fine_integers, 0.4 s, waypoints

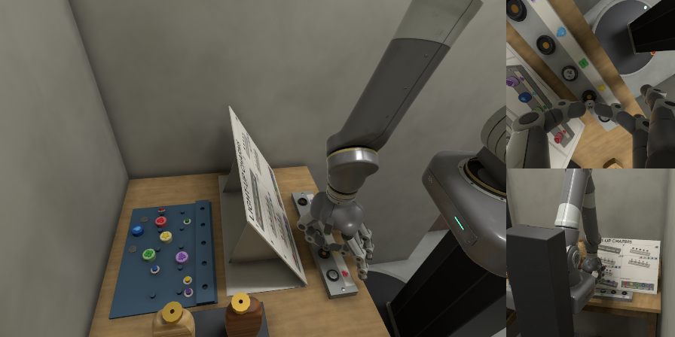R 378 45 877, -5 2 -100, -89 45 5, 12, tips 0 -20 158, 30 95 176, 0 15 160, -30 94 176. Base. Camera 561 451 1451, 2 -77 -64, -100 -5 4
37756,4473,87670,16326,-26475,-676,1173,0,-1966,15789,3034,9468,17598,0,1537,16050,-3034,9419,17606,0,0,0

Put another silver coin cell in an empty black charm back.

37737,4511,85527,16318,-26499,-667,0,0,-1631,15604,3034,9464,17602,0,1082,15858,-3034,9503,17591,1,4,-1
